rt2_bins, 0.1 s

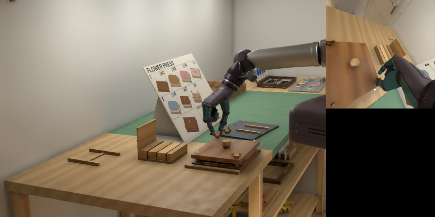R 569 -88 79, -4 1 -100, 44 90 -1, 4, tips 15 34 124, 16 62 126, 7 43 74, -10 41 66, -21 39 59. Base. Camera -477 1111 505, 72 -66 -22, -68 -73 -4

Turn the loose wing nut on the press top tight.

0 132 126 125 128 124 160 240 128 128 128 128 128 128 128 128 128 128 128 128 128 128 128 128 128 128
